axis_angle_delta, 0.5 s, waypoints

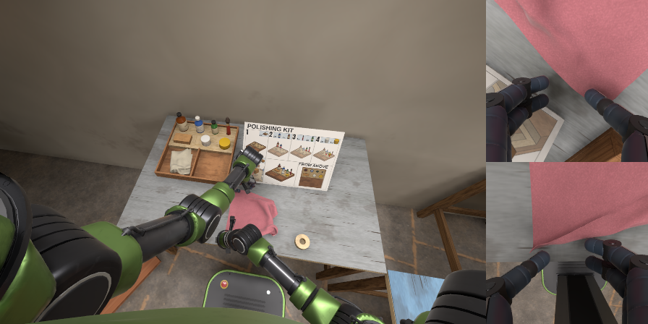R 290 84 34, 17 -4 -98, 10 -99 6, 39, tips 0 -28 145, 12 28 146, -12 28 146. L 537 75 32, 7 -17 -98, -51 84 -18, 40, tips 0 29 145, 12 -28 146, -12 -28 146. Base. Camera 102 11 977, 52 8 -85, 16 -99 0

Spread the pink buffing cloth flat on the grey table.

right position: 2.5 0.4 0.3; rotation: 0.10 0.27 -0.96 30.6; gripper: 4.0; thumb: 0.0 -0.1 0.1; index: 0.0 0.0 0.1; middle: 0.0 0.0 0.1
left position: -2.0 2.2 0.4; rotation: 0.50 0.24 0.83 12.5; gripper: 4.0; thumb: 0.0 0.0 0.1; index: 0.0 0.0 0.1; middle: 0.0 -0.1 0.1
base: 0.0 0.0 0.0
